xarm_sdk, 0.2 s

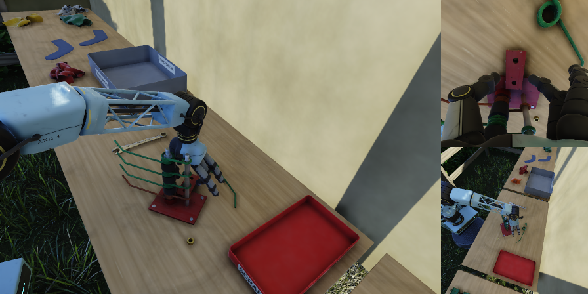R 686 312 54, 2 2 -100, 80 -61 0, 58, tips 0 -42 175, 30 111 167, 0 39 178, -30 111 167. Base. Camera 535 -294 716, 30 71 -64, 94 -33 9
arm.set_servo_cartesian([686.2, 312.2, 53.9, 179.8, -1.3, 52.7])
arm.set_gripper_position(321)
arm.move_thumb(0.0, -41.5, 175.5)
arm.move_index(30.3, 111.0, 167.4)
arm.move_middle(0.0, 39.4, 178.0)
arm.move_ring(-30.3, 111.2, 167.3)
base.move(0.0, 0.0, 0.0)

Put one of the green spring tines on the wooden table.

arm.set_servo_cartesian([676.8, 323.7, 104.7, 177.6, 2.1, 64.1])
arm.set_gripper_position(325)
arm.move_thumb(0.0, -41.8, 175.5)
arm.move_index(30.3, 123.8, 157.8)
arm.move_middle(0.0, 39.5, 178.0)
arm.move_ring(-30.3, 123.9, 158.1)
